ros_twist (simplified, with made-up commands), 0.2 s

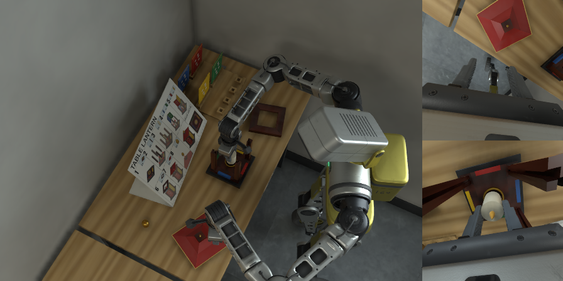R 426 -144 99, -7 3 -100, 36 93 0, 36. L 450 220 238, 0 0 -100, 0 -100 0, 60. Base. Camera 404 699 1856, 5 -45 -89, -100 -10 -1

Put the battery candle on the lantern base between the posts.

right_twist: {linear: {x: 0.005, y: 0.003, z: -0.006}, angular: {x: 0.00, y: 0.00, z: -0.02}}
right_gripper: {position: 0.026}
left_twist: {linear: {x: 0.000, y: 0.000, z: 0.000}, angular: {x: 0.00, y: 0.00, z: 0.00}}
left_gripper: {position: 0.060}
cmd_vel: {linear: {x: 0.000, y: 0.000}, angular: {z: 0.00}}
